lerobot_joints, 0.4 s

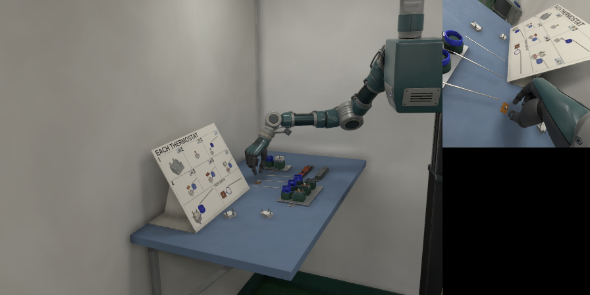R joints 24 36 -22 78 66 -63 -47, 567 -230 50, 2 0 -100, 63 77 1, 6, tips 15 32 125, 16 62 126, 6 44 74, -10 40 66, -21 39 60. Torso joints 783. Base. Camera 365 1502 642, 19 -94 -27, -98 -19 -5
{"j1.pos": 23.8, "j2.pos": 36.2, "j3.pos": -22.0, "j4.pos": 78.2, "j5.pos": 66.4, "j6.pos": -62.6, "j7.pos": -47.2, "grip.pos": 6, "thumb_x.pos": 14.8, "thumb_y.pos": 32.2, "thumb_z.pos": 124.6, "index_x.pos": 15.7, "index_y.pos": 62.0, "index_z.pos": 125.6, "middle_x.pos": 6.2, "middle_y.pos": 43.7, "middle_z.pos": 74.2, "ring_x.pos": -9.9, "ring_y.pos": 39.9, "ring_z.pos": 65.9, "little_x.pos": -21.2, "little_y.pos": 39.0, "little_z.pos": 59.7, "t1.pos": 782.9, "forward.pos": 0.0, "left.pos": 0.0, "turn_left.pos": 0.0}

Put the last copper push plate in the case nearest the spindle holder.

{"j1.pos": 23.6, "j2.pos": 34.0, "j3.pos": -23.1, "j4.pos": 73.5, "j5.pos": 66.5, "j6.pos": -60.0, "j7.pos": -51.4, "grip.pos": 0, "thumb_x.pos": 15.4, "thumb_y.pos": 40.7, "thumb_z.pos": 122.7, "index_x.pos": 16.3, "index_y.pos": 54.5, "index_z.pos": 123.7, "middle_x.pos": 6.2, "middle_y.pos": 43.5, "middle_z.pos": 70.7, "ring_x.pos": -9.8, "ring_y.pos": 41.1, "ring_z.pos": 63.5, "little_x.pos": -21.1, "little_y.pos": 39.0, "little_z.pos": 57.2, "t1.pos": 782.9, "forward.pos": 0.0, "left.pos": 0.0, "turn_left.pos": 0.0}
